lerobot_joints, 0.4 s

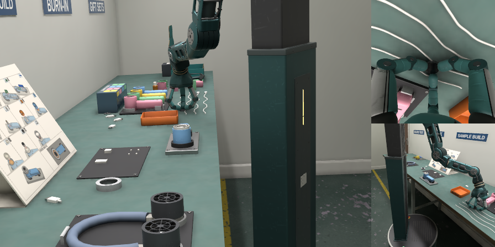R joints 37 17 66 -20 -47 -149, 425 -293 5, 0 0 -100, -51 86 0, 21, tips 0 -20 136, 16 9 136, -15 9 136. Torso joints 765. Base. Camera -669 1327 379, 54 -81 -21, -84 -55 -5
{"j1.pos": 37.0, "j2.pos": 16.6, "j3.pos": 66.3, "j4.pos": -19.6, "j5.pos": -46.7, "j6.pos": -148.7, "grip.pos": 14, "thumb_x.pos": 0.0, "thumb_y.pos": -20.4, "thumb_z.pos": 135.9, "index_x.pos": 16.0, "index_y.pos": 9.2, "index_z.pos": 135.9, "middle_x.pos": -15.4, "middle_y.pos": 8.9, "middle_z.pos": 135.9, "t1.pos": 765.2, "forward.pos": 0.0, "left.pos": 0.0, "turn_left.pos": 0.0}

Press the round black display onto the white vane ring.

{"j1.pos": 36.1, "j2.pos": 14.8, "j3.pos": 72.2, "j4.pos": -19.3, "j5.pos": -50.9, "j6.pos": -150.1, "grip.pos": 4, "thumb_x.pos": 0.0, "thumb_y.pos": -15.4, "thumb_z.pos": 133.9, "index_x.pos": 9.0, "index_y.pos": 5.2, "index_z.pos": 131.9, "middle_x.pos": -9.4, "middle_y.pos": 4.9, "middle_z.pos": 131.8, "t1.pos": 765.2, "forward.pos": 0.1, "left.pos": 0.0, "turn_left.pos": 0.0}
